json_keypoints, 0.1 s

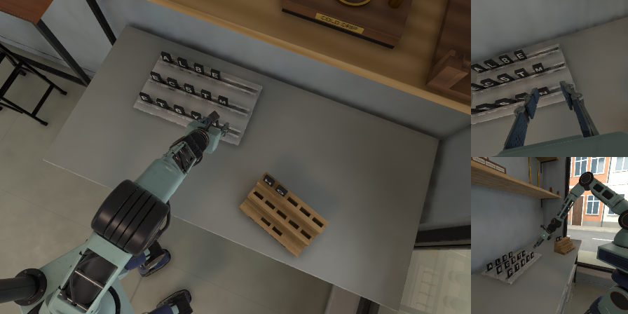R 579 329 137, 51 39 -77, 60 -80 -1, 54. Base. Camera 408 -64 1147, 16 24 -96, 86 -51 1
{"arm": {"points": [518.0, 282.4, 229.4, 557.1, 358.8, 137.7, 601.4, 299.8, 137.2]}, "base": [0.0, 0.0, 0.000]}

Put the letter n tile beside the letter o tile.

{"arm": {"points": [518.1, 310.3, 211.8, 556.4, 387.2, 120.2, 601.4, 328.7, 119.6]}}
